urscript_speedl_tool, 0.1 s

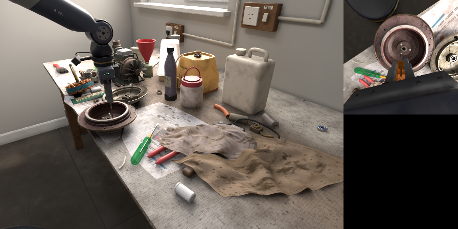R -222 336 714, 0 100 0, -37 0 93, 19. Base. Camera 461, 0 49 87, 100 0 0

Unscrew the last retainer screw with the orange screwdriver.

speedl(in_tool([0.002, 0.002, -0.003, -0.03, 0.01, 2.25]), a=5)
rq_move(254)
set_base([0.000, 0.000, 0.00])
